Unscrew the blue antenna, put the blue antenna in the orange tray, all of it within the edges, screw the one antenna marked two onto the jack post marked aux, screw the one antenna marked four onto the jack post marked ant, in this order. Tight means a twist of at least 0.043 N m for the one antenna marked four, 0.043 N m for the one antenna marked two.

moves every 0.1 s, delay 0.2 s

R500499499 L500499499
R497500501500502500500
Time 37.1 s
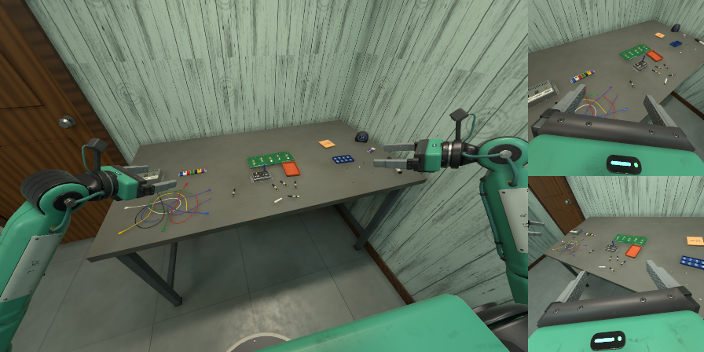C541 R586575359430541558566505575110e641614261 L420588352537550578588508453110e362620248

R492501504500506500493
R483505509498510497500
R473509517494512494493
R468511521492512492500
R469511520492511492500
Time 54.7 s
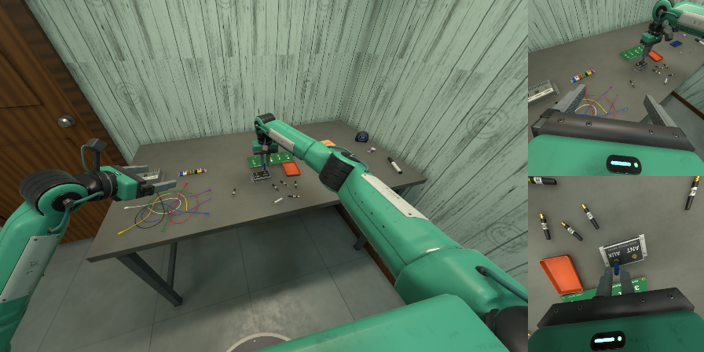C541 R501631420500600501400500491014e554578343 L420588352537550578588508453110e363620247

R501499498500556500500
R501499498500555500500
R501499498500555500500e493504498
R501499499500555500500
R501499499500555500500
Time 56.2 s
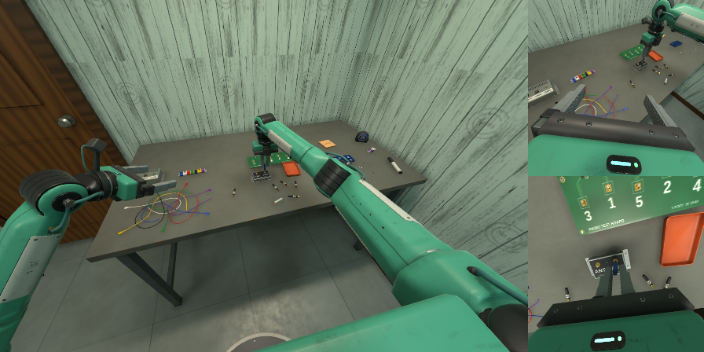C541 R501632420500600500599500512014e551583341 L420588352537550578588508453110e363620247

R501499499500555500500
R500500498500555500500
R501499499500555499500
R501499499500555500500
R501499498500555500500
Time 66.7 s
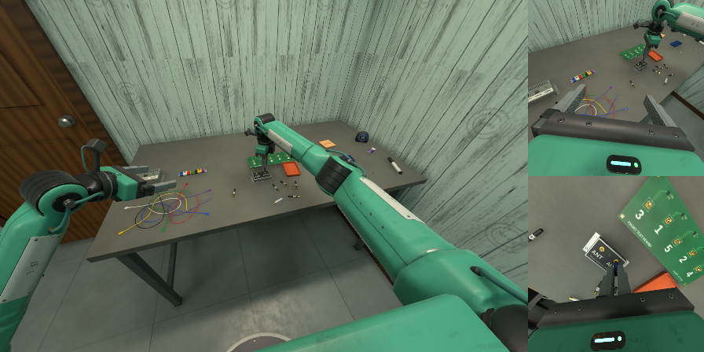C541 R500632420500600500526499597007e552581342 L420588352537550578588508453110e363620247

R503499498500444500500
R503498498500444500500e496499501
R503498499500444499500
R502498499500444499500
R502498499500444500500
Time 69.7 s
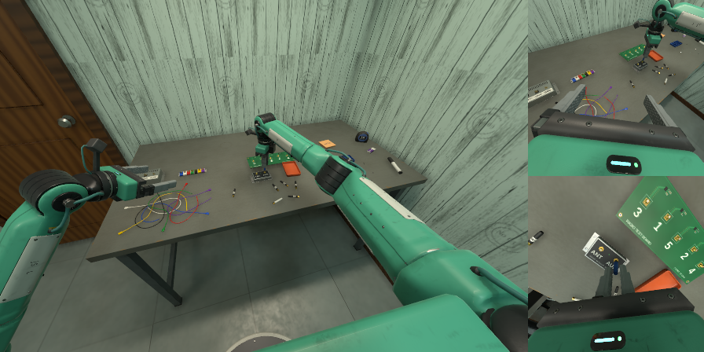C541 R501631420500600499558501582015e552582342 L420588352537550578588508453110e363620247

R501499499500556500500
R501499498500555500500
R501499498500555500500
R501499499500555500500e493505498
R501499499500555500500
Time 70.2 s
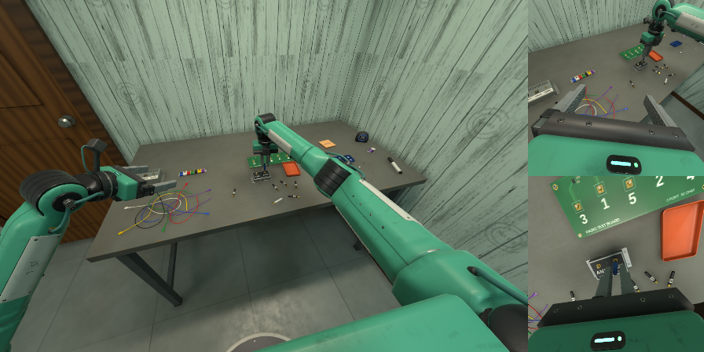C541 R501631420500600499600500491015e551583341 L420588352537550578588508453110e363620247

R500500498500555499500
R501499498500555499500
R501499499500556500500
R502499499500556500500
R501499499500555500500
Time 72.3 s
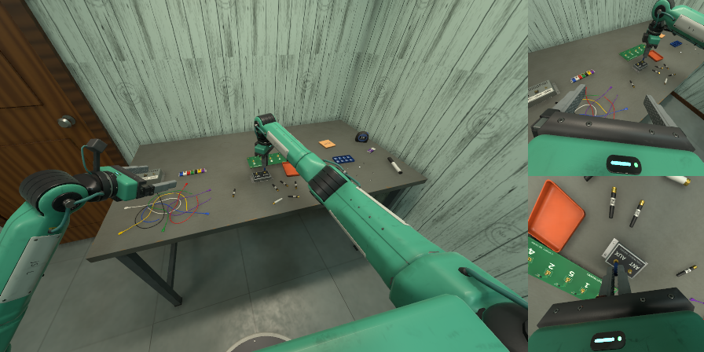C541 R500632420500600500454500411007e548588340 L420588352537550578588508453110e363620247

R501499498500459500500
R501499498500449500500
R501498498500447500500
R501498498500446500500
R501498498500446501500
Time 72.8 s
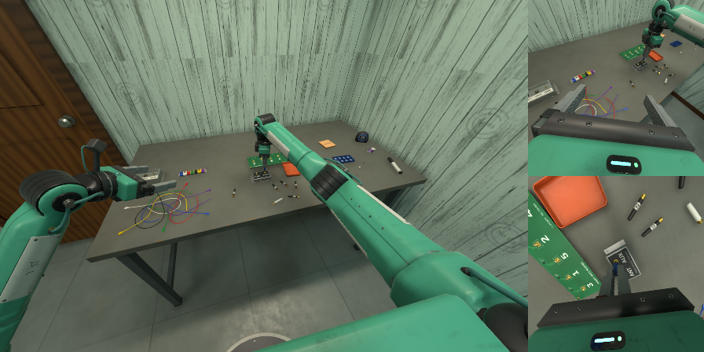C541 R500632420500600500504500400007e549587340 L420588352537550578588508453110e363620247

R501498497500447500500e497496502
R501498497500447500500
R501498497500446500500
R501498497499446500500
R501498497499447500500
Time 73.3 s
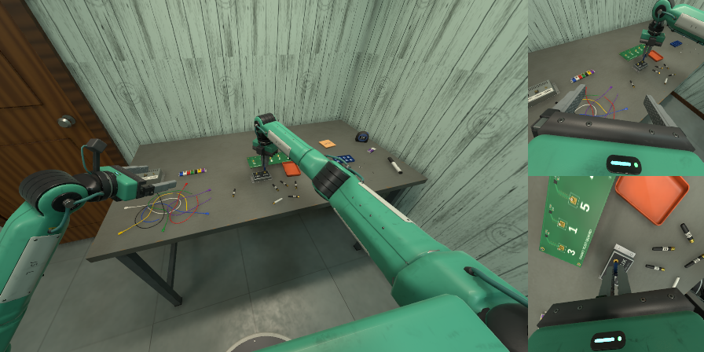C541 R500631420500600500586500449007e551585341 L420588351537550578588508453110e363620247

R501498497500447500500
R502498497500447500500
R502498497500447500500
R502498497499446500500e495497500
R502498497499446500500
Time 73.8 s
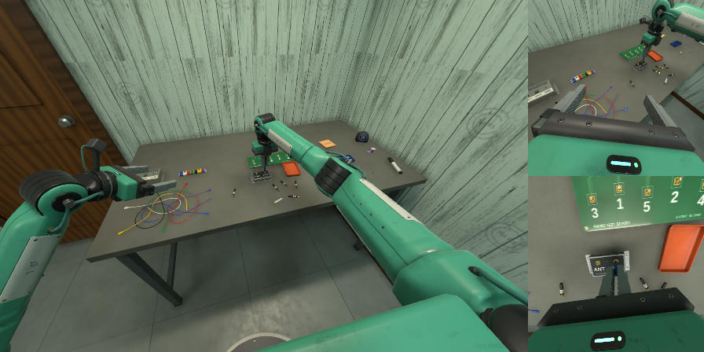C541 R500631420500600500590500544007e552582342 L420588351537550578588508453110e363620247

R502498497500447500500
R502497498500447500500
R502497498499447500500
R502497498500450500500
R502497498500469500500
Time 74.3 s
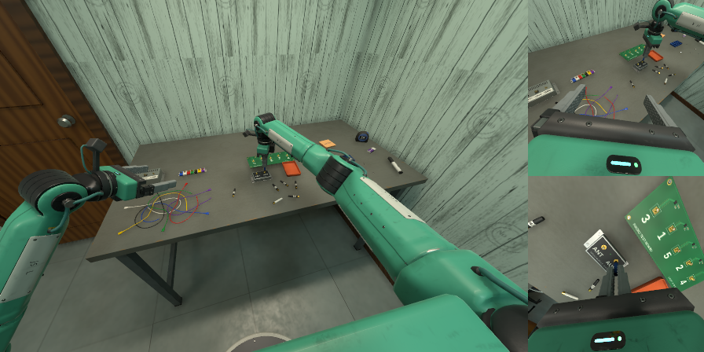C541 R500631420500600500512500599007e553580342 L420588351537550578588508453110e363620247

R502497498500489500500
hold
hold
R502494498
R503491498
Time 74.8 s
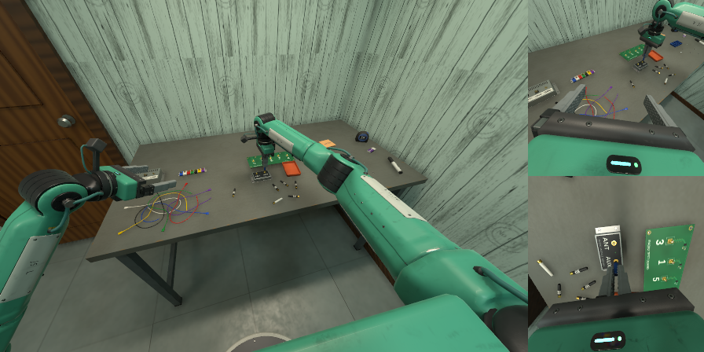C541 R500631420500600500466500594007e553579342 L420588351537550578588508453110e363620247

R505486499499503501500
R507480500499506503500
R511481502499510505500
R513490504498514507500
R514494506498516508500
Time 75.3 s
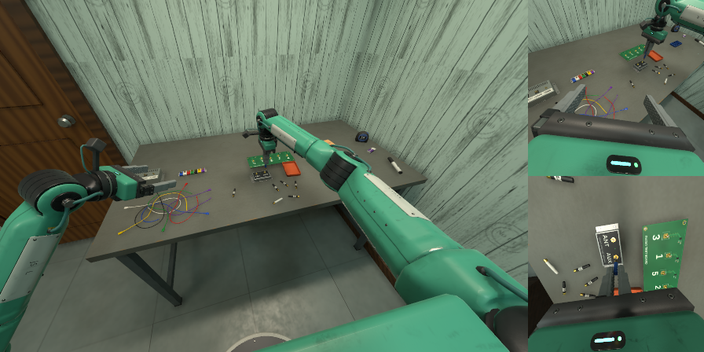C541 R503625421496600499474500597008e556577343 L420587352537550579588508453110e363620248

R515494506499516508500
R517495505499515508500e514507498
R517496504500515509500
R516498504501516508500
R517499505501516508500
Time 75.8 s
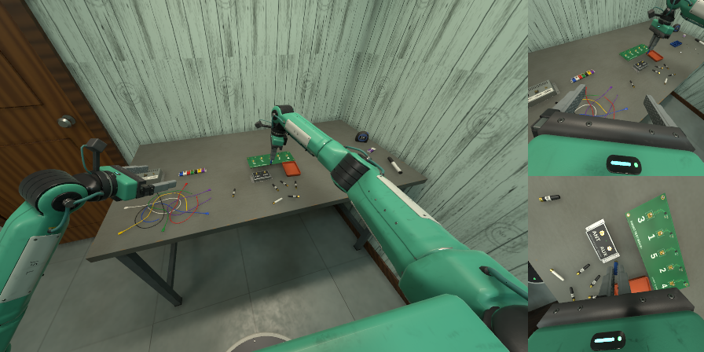C541 R510623424482598500500500600007e563579343 L420588352537550578588508453110e363620247

R516499505501515508500
R516500504502515508500
R516501504502516508500
R517502504503516508500
R516502504503515508500
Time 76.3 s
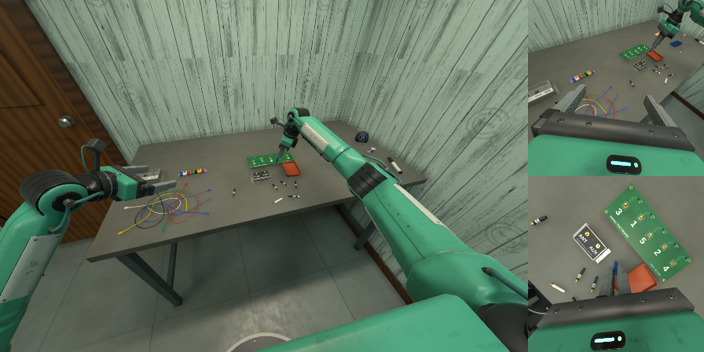C541 R518623427469594510530500596007e576585340 L420588352537550578588508453110e363620247

R516502504504515508500
R515504503504516507500
R514504503505516507500
R513505503505515507500
R513506503505515506500
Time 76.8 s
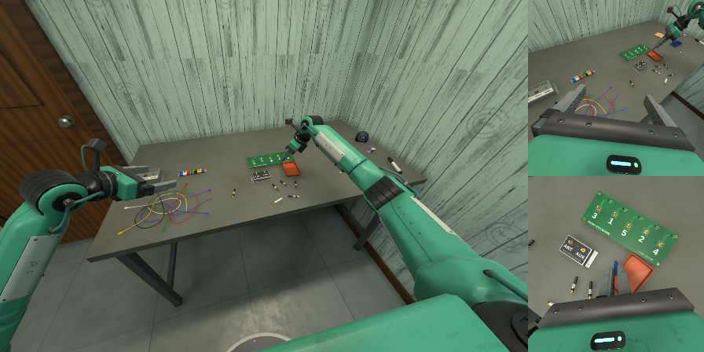C541 R526625430461588526556500583007e589593334 L420588352537550578588508453110e362620247

R512507502506516506500e512518487
R511508501506515506500
R508508500505513505500
R506507501505510503500
R503506500504507502500
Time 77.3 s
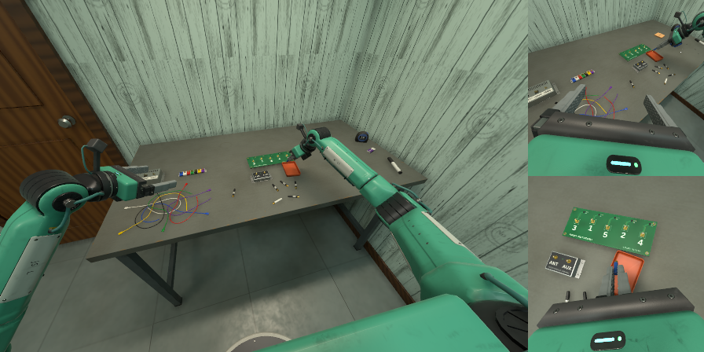C541 R533630431462579548579501562007e599603325 L420588352537550578588508453110e362620247

R502505499502505501500
R502504499
R501502499
R500501499
hold
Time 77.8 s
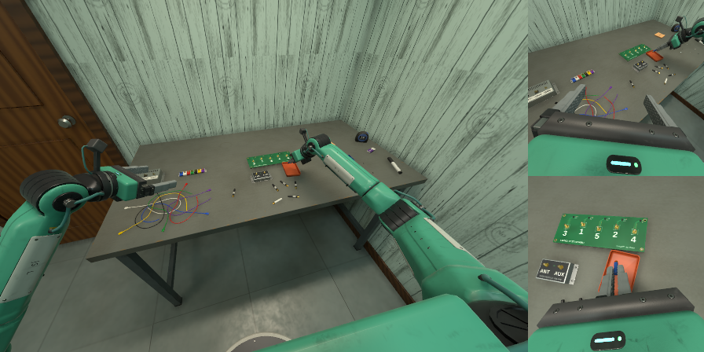C541 R534633432465577553583500555007e601606323 L420588352537550578588508453110e362620247

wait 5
R499499500
hold
hold
R500498499
hold
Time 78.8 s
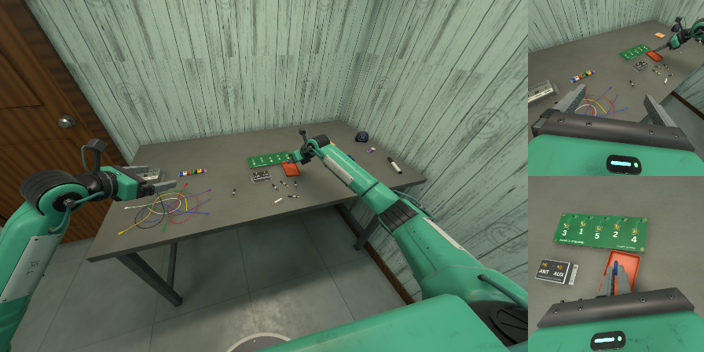C541 R534633432465577553583500555007e600606323 L420588352537550578588508453110e363620247

R500499499
R500502499
R499506500
R498508501
R498508501
R499506500
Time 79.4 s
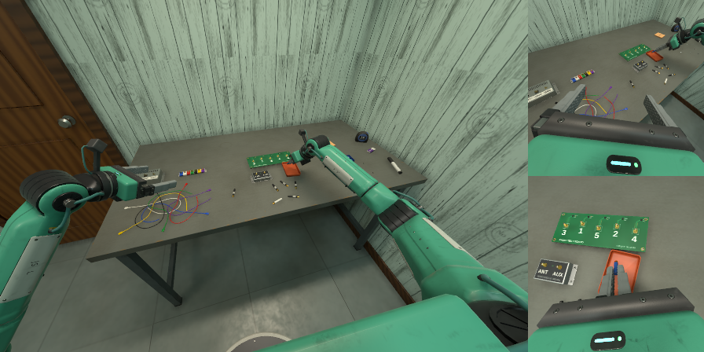C541 R533635432464577553583500555007e600606323 L420588352537550578588508453110e362620248

R499505500
R501505497
R504506494
R505507493
R504509494
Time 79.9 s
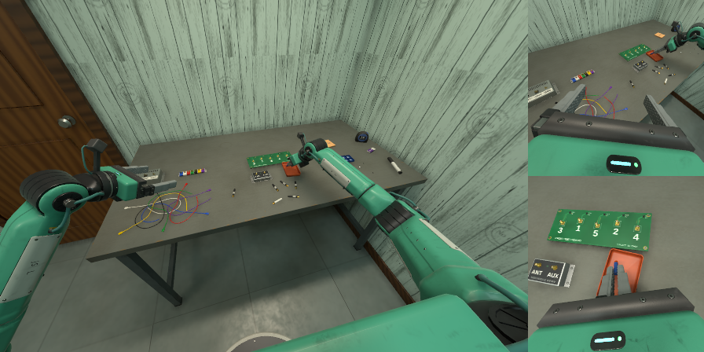C541 R533639432464577553583500555007e600608322 L420588352537550578588508453110e363620247

R503509496
R502508497
R501505498
R500504498500500500505
hold
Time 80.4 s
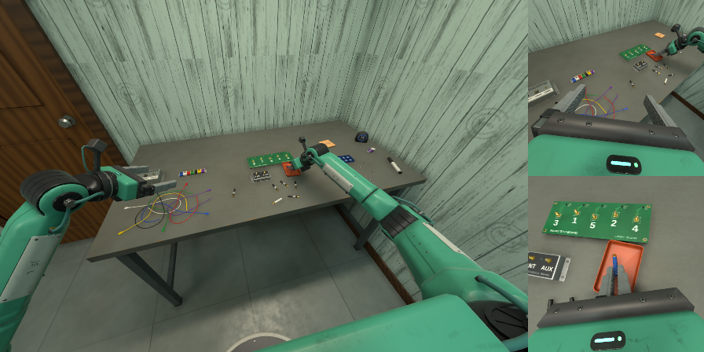C541 R534643430464576554583500555007e601610320 L420588352537550578588508453110e362620248

hold
hold
hold
R501498499
hold
hold
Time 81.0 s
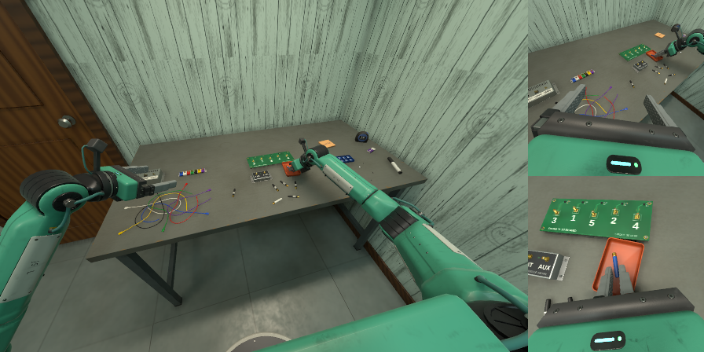C541 R534644430464577554583500555012e601610320 L420588352537550578588508453110e363620248

hold
R499488498
R498476497499500499500
R495466492494499496500
R492465486489497493500
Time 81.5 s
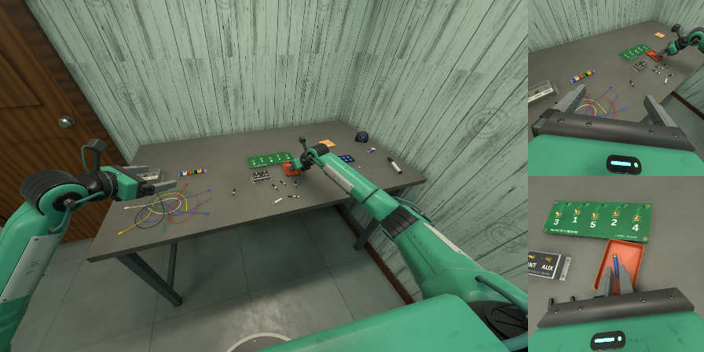C541 R534639429465577553583500555012e602608321 L420588352537550578588508453110e362620247

R490473482487496491500
R488485480485496489500
R488494479485496489500
R488499479485496489500
R488504479485496488500
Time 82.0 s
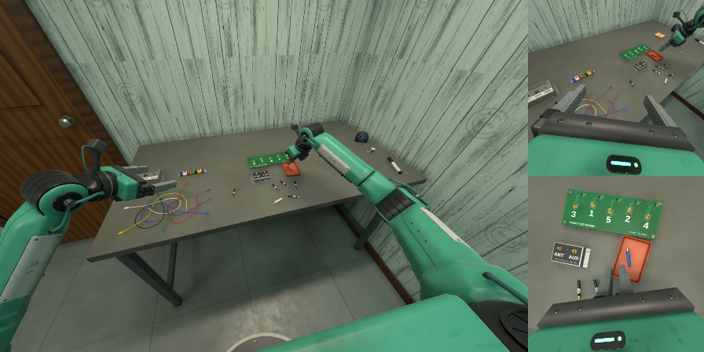C541 R529628422475591533580500560012e597599328 L420588352537550578588508453110e362620248

R489508480486496488500
R489512480486496488500
R490515481486497488518
R493516485488497490500
R495515489491497492500
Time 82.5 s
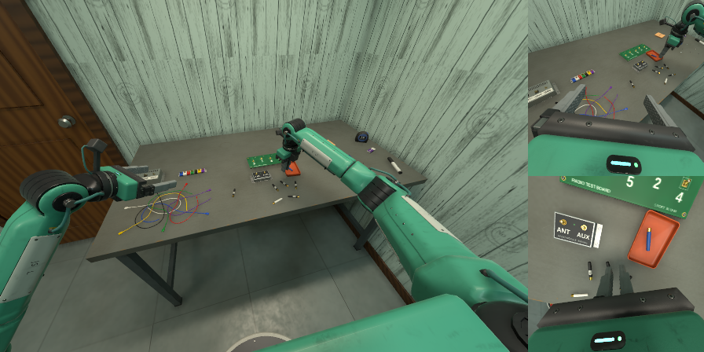C541 R523632411495600506575500566012e585594335 L420588352537550578588508453110e363620247

R498513492494498495500
R499511495497499497500
R501507497
R501504498
hold
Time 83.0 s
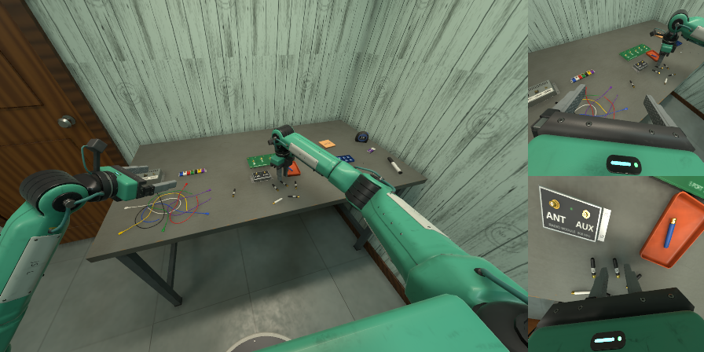C541 R521640407506600494573500568030e576594337 L420588352537550578588508453110e363620247

R500500499500500500500
hold
hold
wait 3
R501503499500500500489
R501508498500499500500
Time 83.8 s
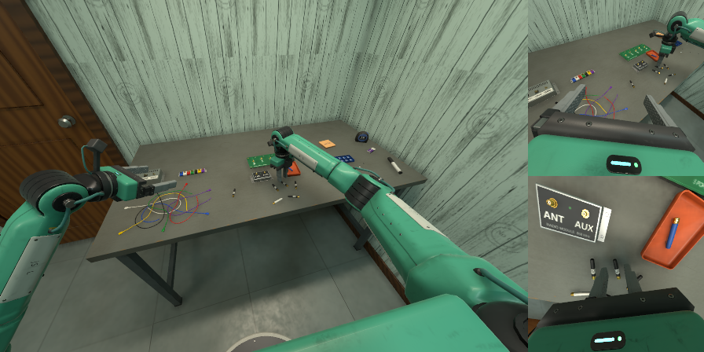C541 R521641407506600493573500568030e576594337 L420588352537550578588508453110e363620247

R501511498
R501511498
R501509498
R501506499
R501503499
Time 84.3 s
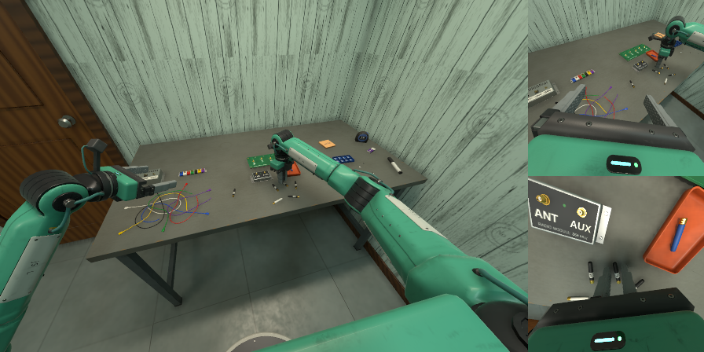C541 R522645406506600493572500569019e576596336 L420588352537550578588508453110e363620247

hold
R501500499500500500481
hold
hold
hold
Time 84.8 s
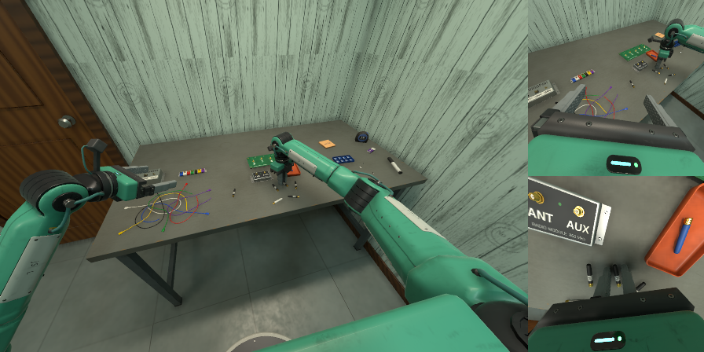C541 R522647406506600494572500569018e576596336 L420588352537550578588508453110e363620247

hold
hold
R500492499501500501500
R499484500502499502500
R497478501506496506500e509500499
R496477502510493510500
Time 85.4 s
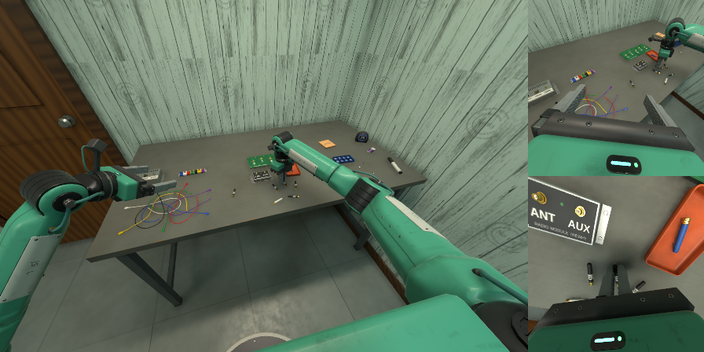C541 R522645406505600494572500569007e577596336 L420588352537550578588508453110e363620247

R496479503511492512500
R495482504511492513500
R493485505511493514500
R493487505510493514500
R493488505510492514500
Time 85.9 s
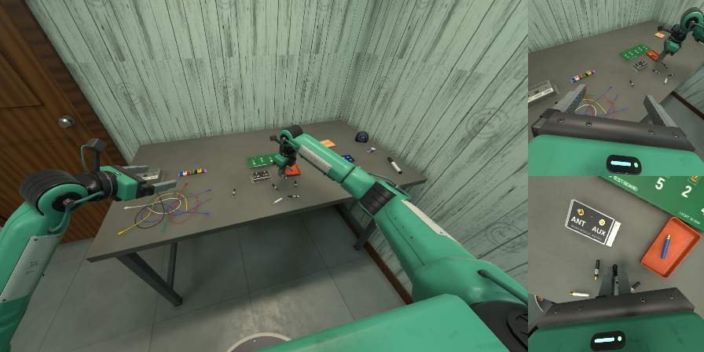C541 R519635408486598512563500578007e586597333 L420588352537550578588508453110e363620248

R493489504510492514500
R493490504509492515500
R492491505509492515500
R492492505509492515500
R492492505508492515500
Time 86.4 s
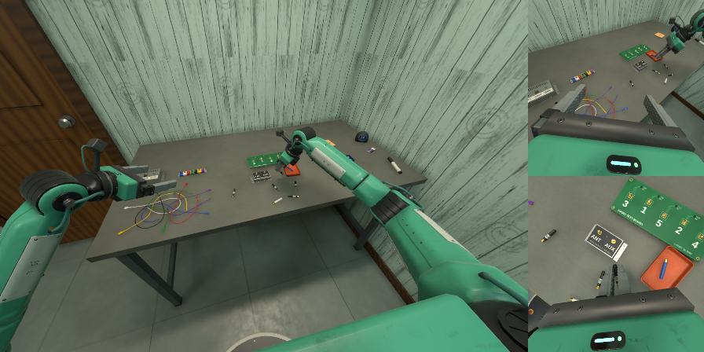C541 R514629412455586525549500587007e596603327 L420588352537550578588508453110e362620248

R492493505507492516500
R492494505507493516500
R492495504507493516500
R491496504506492516500
R491497505505492517500
